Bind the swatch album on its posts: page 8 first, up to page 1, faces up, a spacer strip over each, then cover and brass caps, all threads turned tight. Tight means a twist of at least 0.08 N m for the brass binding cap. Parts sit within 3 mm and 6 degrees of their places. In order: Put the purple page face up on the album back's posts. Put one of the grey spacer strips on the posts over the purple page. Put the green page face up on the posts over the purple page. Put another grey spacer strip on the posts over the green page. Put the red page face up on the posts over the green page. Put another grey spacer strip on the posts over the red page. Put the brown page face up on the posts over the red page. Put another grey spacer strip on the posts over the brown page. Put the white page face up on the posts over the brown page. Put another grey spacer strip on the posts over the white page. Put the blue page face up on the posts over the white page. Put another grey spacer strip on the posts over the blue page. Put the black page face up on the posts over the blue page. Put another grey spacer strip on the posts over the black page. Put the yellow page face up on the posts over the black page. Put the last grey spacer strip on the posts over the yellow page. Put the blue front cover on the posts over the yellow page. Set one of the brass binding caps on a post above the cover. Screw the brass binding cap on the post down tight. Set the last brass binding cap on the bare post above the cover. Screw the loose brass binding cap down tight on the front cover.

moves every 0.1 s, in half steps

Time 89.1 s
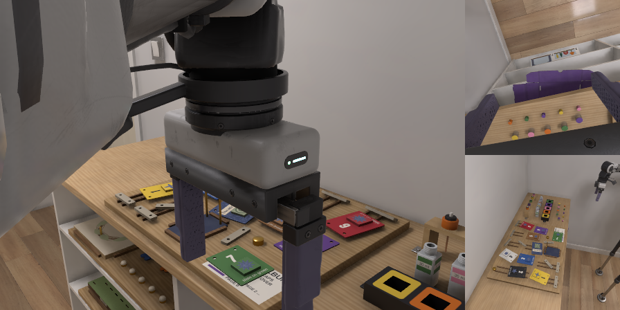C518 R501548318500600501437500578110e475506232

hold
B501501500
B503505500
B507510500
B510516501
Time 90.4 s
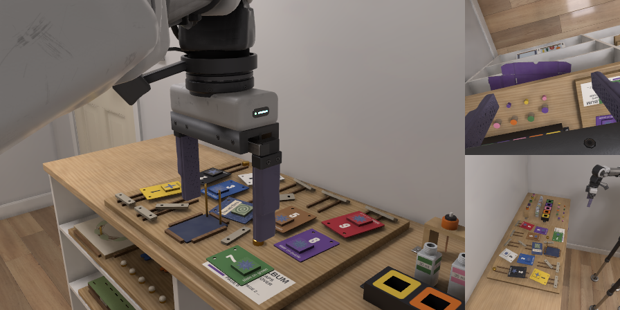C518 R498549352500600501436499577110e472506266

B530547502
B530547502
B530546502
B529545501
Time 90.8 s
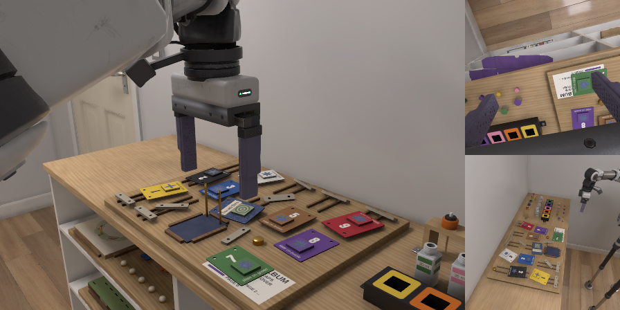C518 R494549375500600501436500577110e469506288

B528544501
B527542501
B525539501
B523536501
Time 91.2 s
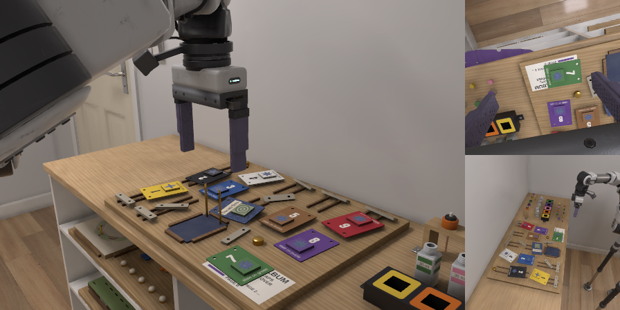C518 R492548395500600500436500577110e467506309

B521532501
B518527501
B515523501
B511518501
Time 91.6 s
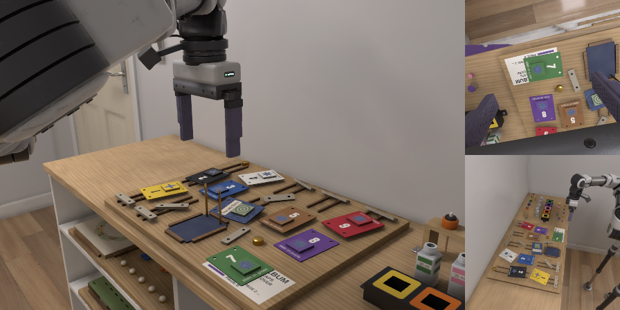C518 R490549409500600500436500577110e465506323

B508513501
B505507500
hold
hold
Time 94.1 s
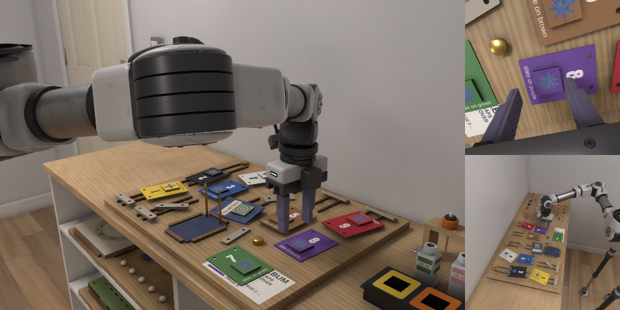C518 R528595429499600500581500559050e489518349

hold
R500500500
hold
R502508500
R506522498500502500500
R510536496
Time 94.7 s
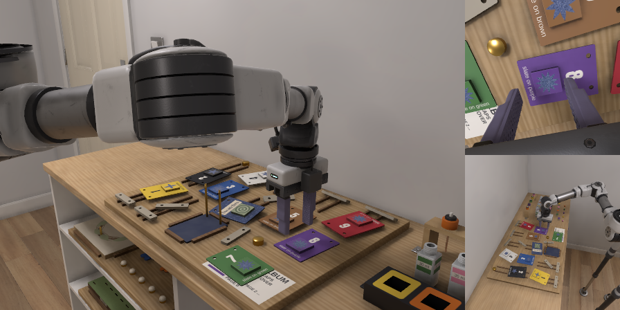C518 R528597429500600500581500559050e489519349

R512542496
R508538498
R504530500
R502518500500500500460
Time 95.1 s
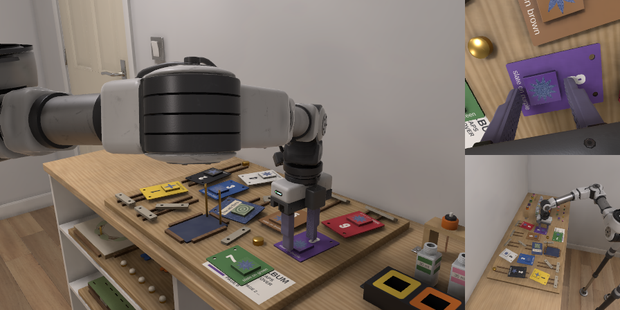C518 R530604428500600500581500558050e491523349

R500508500500502500460
R500502500500502500460
hold
R500500500500500500460
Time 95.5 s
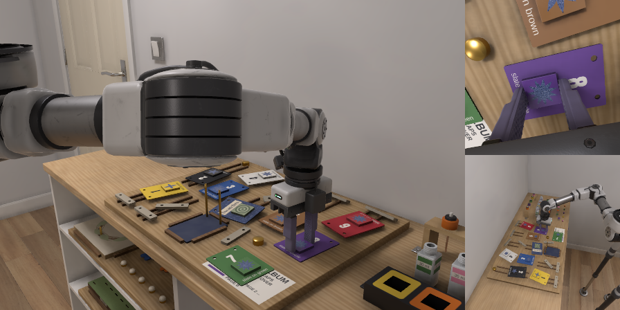C518 R530606428500600500582500558037e491524349

R500500500500500500490
R500496500500500500490
R500490500500500500490
R494470502
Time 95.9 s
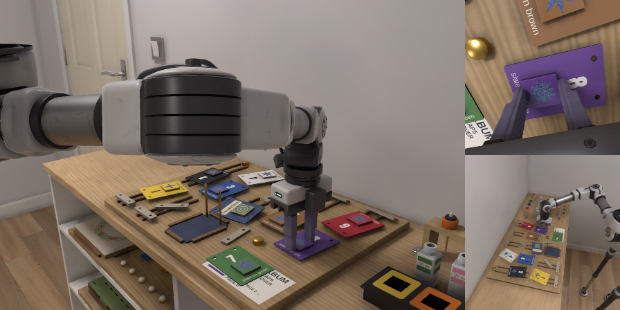C518 R530604428500600500582500558037e491523349

R484444504500498500500
R456420511
R418404520500496500500
R381412530500494500500
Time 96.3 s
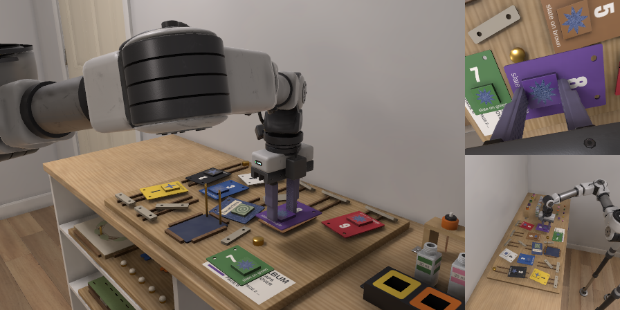C518 R519588431500600500581500559037e488514347

R359432533498494500500
R349460535498494502500
R347482537500494502500e504478518
R353498537500494502500e524516524
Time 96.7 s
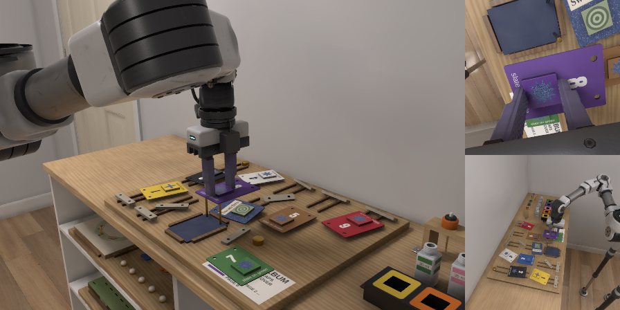C518 R489580439501600500578500563037e485505349

R363504533500494502500e533526537
R391506526
R430506517
R466504509
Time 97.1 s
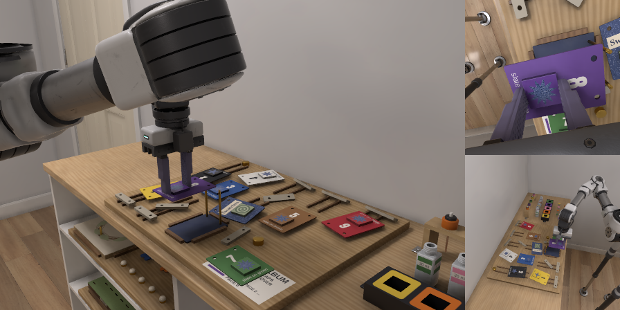C518 R470581443500600499577500564037e490508356

R488502504
hold
hold
R506500502
R512502506
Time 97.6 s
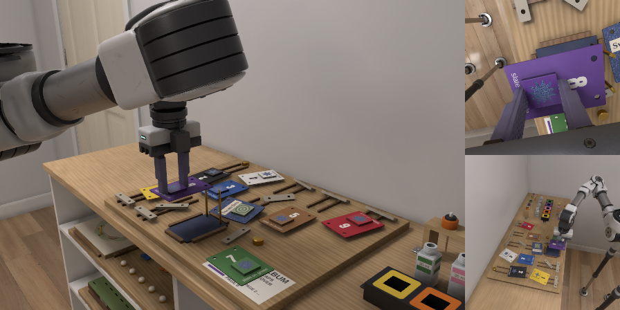C518 R469581444500600500577501564037e491508357

R524506510
R532510515
R528512513500502498500
R518510510
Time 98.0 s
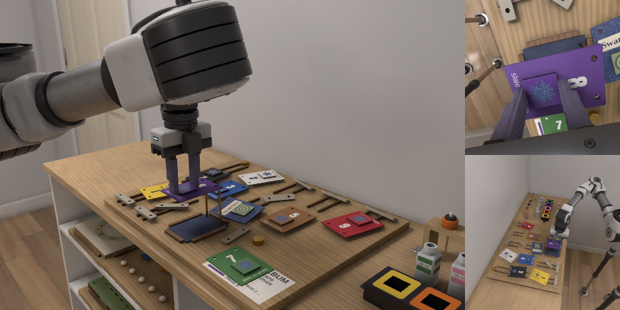C518 R475583446500600499577501564037e492509358

R508506504
hold
hold
hold
hold
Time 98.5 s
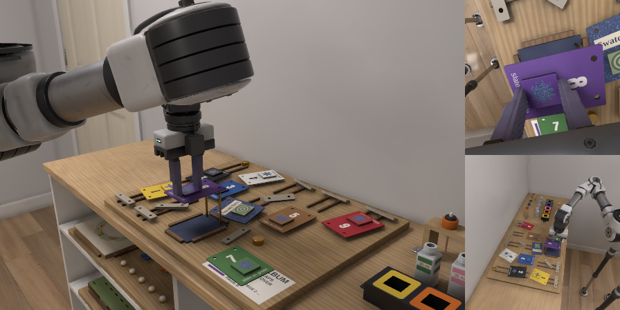C518 R476584447500600500577500564037e492509359

R500504500
R500508500
R500510500
R500510502
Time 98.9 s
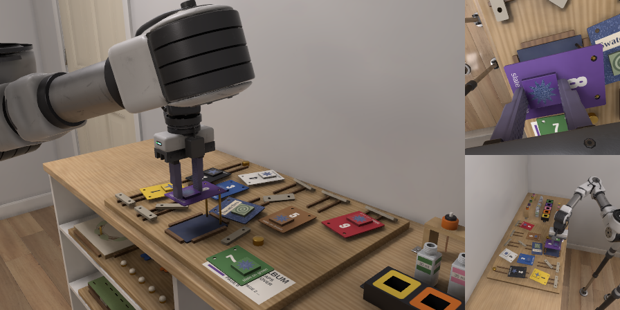C518 R476586447500600499577500564037e493510359

R500512502
R500512500
hold
hold
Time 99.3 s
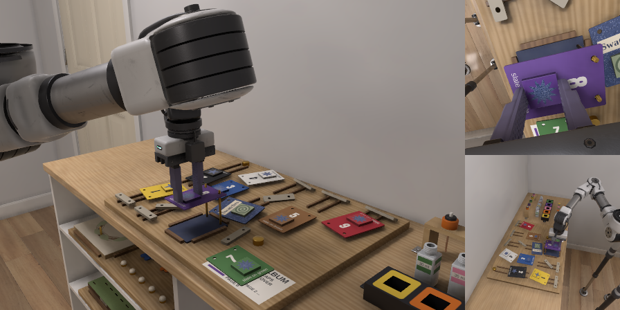C518 R476587447500600500577500564037e493511359

hold
R500510500502500502500
R500524500502500504500
R500544500502500506500
R498556500502500508500
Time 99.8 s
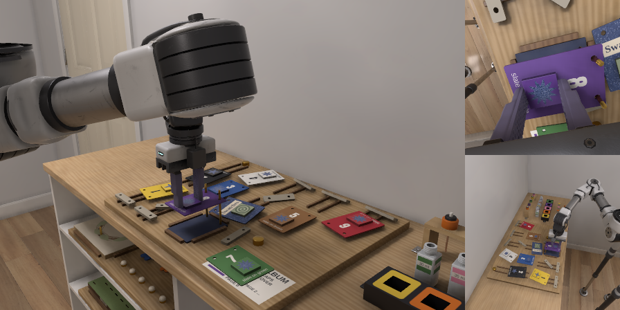C518 R476592447498600500577501564037e494514359

R498556502502500510500
R498548500502500508500
R498534500
R500522500
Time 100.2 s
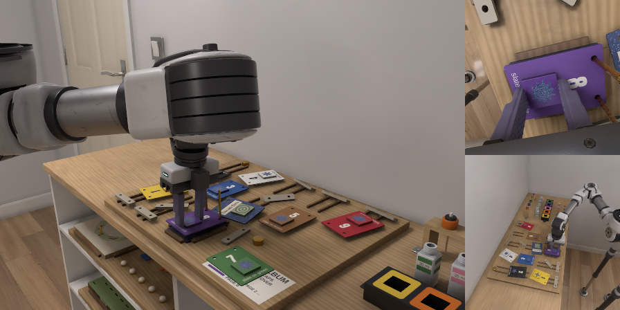C518 R475602447493600502577505564037e495521359

hold
R502502500
R504500500
R506500500
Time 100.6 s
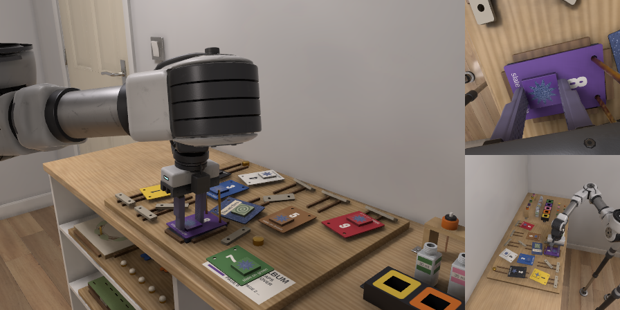C518 R476603447493600502577505564037e496521359

R504502500500500498500
R502504500498500494500
R500506500498500490500
R500508500498500488500
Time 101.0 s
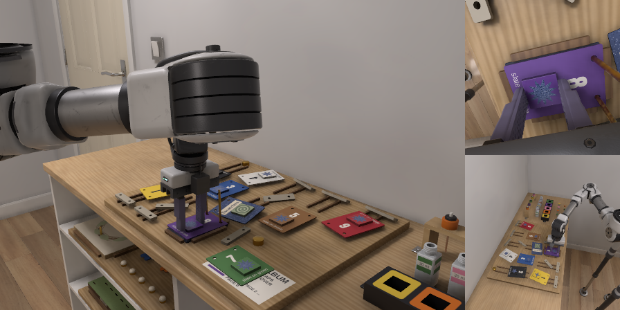C518 R476604447496600501577502564037e496521360

R500506500498500492500
hold
hold
R500500500500500500510
R500500500500500500509
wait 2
